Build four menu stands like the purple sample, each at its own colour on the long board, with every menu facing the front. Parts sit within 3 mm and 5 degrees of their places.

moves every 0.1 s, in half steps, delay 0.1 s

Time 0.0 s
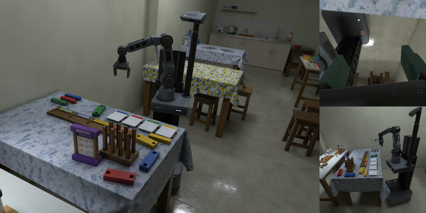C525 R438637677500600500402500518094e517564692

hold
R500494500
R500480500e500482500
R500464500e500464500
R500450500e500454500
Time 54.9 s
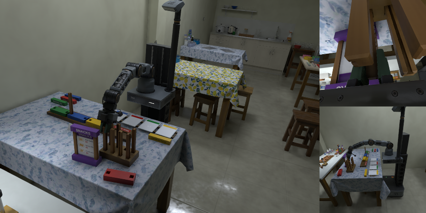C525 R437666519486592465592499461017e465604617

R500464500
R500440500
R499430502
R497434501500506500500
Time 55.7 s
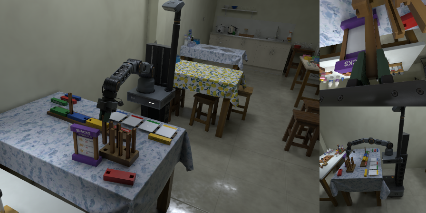C525 R436648520482592466588499452017e466598619

R459484530500540500500
R458492532500540500500
R455494533500540500500
R457496534502540501500
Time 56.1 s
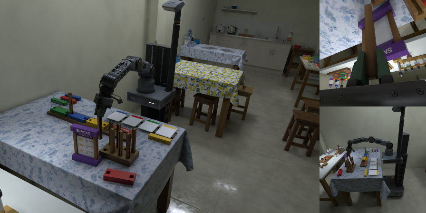C525 R427645526474592473570499429017e464594621

R458498532502540501500
R458498532500540500500
R457500534500540500500
R459500535500540500500
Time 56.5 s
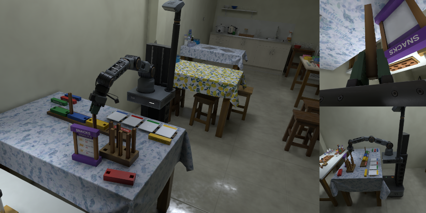C525 R418644533467593482546499411017e462593622

R459502535500540500500
R459502535500540500500
R461502536500540500500
R461502536500542500500
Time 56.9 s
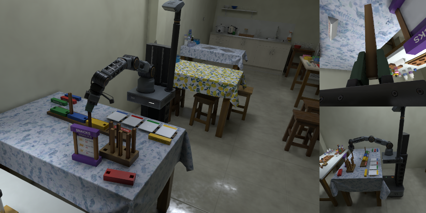C525 R410644541463593492519499402017e458594623

R462502538502540501500
R466502540502540501500
R468500541500540500500
R469500543500540500500
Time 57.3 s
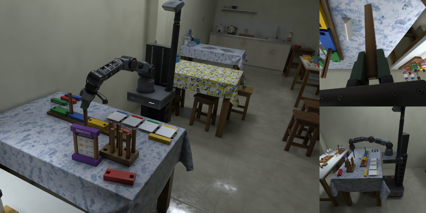C525 R402645548463593504489500401017e455596624

R471502542500538500500
R482502527500524500500
hold
hold
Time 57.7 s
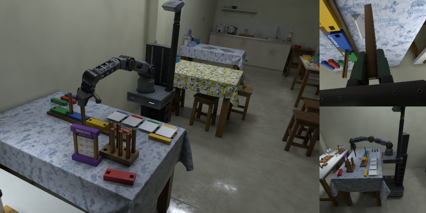C525 R396645556465593512465499406017e452596625

hold
R490500519500516500500
R480500537500534500500
R473500547500540500500
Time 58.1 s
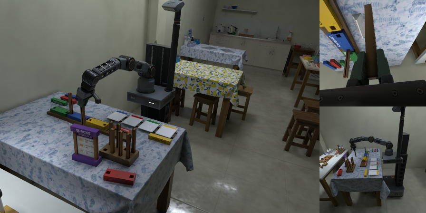C525 R396645557465593514461499408017e451596626

R476500546500540500500
R479502550500540500500
R482502549500540500500
R483502549500540500500
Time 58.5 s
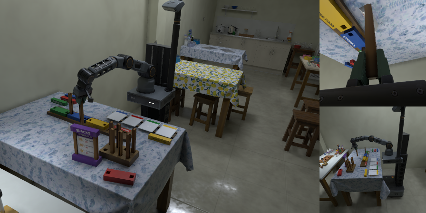C525 R390646569472593524433499426017e447593629

R485500550501542498500
R485500550501540498500
R487502551502540501500
R490502550502540501500
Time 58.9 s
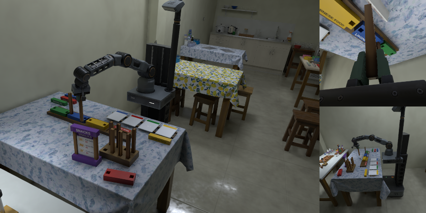C525 R387646578480593531416500445017e445591632

R492500551500542500500
R491500553500540500500
R492502551500540500500
R494502550500540500500
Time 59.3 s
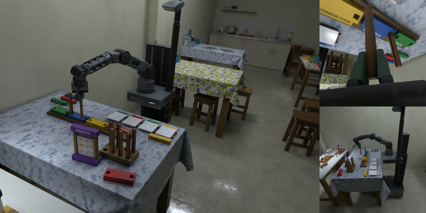C525 R385646588489593536404500472017e442588636

R492504549500540500500
R492504551500540500500
R492506551501540498500
R492506549501540498500
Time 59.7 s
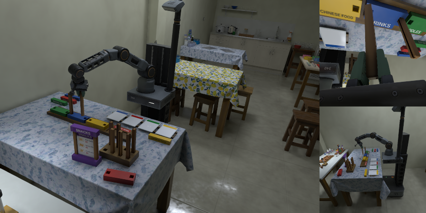C525 R383647599500593537400500501017e439584641

R493510547500540500500
R495514543500538500500
R494516539500534500500
R496516524500526500500
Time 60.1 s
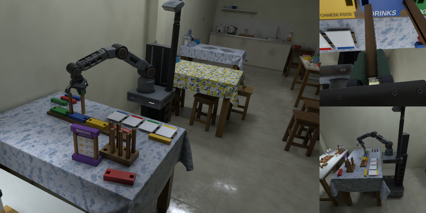C525 R382649609511593535405500530017e436582646

R499514513500518500500
R500508504
hold
hold
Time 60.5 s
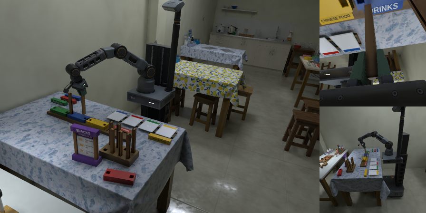C525 R381652612516593534410500543017e435582648

hold
R507502490
R511504479
R514508473502500501500
R513510475
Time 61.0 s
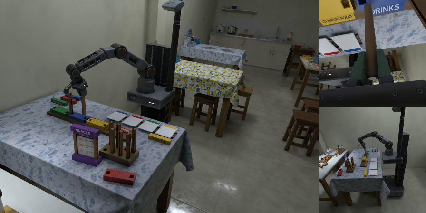C525 R383653610516593534409500542017e435582647

R508514486
R505516493
R503518499
R500520500
